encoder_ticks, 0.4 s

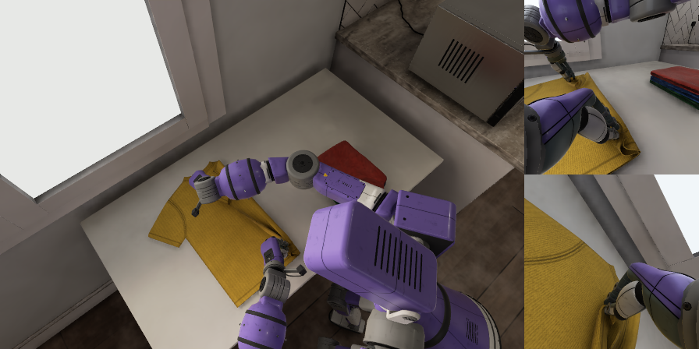R joints 120 21 -98 53 -127 77 -121, 710 -237 26, -17 -27 -95, 91 -42 -4, 0, tips 14 39 125, 21 50 125, 2 47 125, -12 47 122. L joints 98 33 -86 123 49 -43 65, 383 -117 30, -29 -46 -84, -75 65 -9, 0, tips 14 -40 125, 22 -51 126, 5 -50 125, -12 -47 122. Torso joints 307. Base. Camera 340 231 1114, 16 -47 -87, -95 -31 -1
3415,2290,930,2655,608,2920,667,0,14,39,125,21,50,125,2,47,125,-12,47,122,3167,2420,1066,3445,2605,1558,2786,0,14,-40,125,22,-51,126,5,-50,125,-12,-47,122,307,0,0,2048

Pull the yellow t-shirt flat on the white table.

3418,2314,928,2686,606,2924,674,0,20,72,108,19,30,116,5,38,120,-12,47,122,3159,2405,1070,3450,2587,1543,2802,0,19,-75,107,19,-30,115,5,-42,120,-12,-48,122,307,0,0,2048
